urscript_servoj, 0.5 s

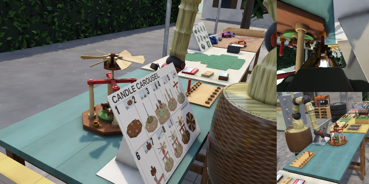R joints 42 22 52 96 78 60 10, 482 -93 86, 50 68 -53, -81 59 -1, 12. Torso joints 318. Base. Camera 352 740 500, 13 -92 -38, -99 -16 5
servoj([0.7375, 0.3881, 0.9147, 1.6760, 1.3699, 1.0394, 0.1707])
rq_move(232)
set_torso([0.318])
set_base([0.000, 0.000, 0.0000])

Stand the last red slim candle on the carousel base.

servoj([0.7383, 0.3576, 0.9603, 1.6490, 1.3639, 1.0388, 0.1810])
rq_move(208)
set_base([0.000, 0.000, -0.0001])
